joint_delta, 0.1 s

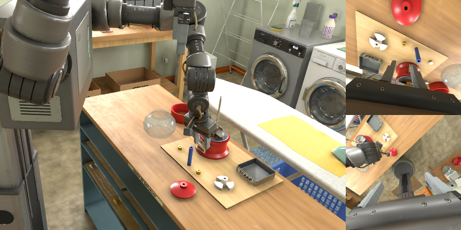R joints 161 9 -124 113 -40 57 -161, 379 -78 579, 0 0 -100, 0 -100 0, 110. L joints 94 2 -127 96 -66 -11 46, 522 117 147, 22 20 -95, -68 74 0, 39. Torso joints 865. Base. Camera 283 -896 828, 11 87 -49, 99 -7 8

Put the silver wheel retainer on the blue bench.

R495498501503502493504500 L512544488587512400382506 T504 B500500500
